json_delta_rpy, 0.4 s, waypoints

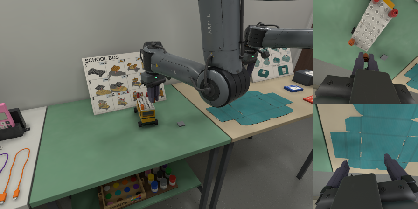R 171 -290 966, 0 0 -100, 0 -100 0, 94. L 301 185 934, 0 0 -100, 1 -100 0, 14. Base. Camera -282 600 1332, 69 -51 -51, -60 -80 0

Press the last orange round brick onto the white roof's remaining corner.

{"right": {"position": {"x": -0.8, "y": 0.2, "z": -0.2}, "rotation": {"roll": 0.0, "pitch": 0.1, "yaw": 0.0}}, "left": {"position": {"x": 4.5, "y": 0.8, "z": -3.9}, "grip": 0.08}, "base": {"forward": 0.0, "left": -0.1, "turn_left": 0.0}}
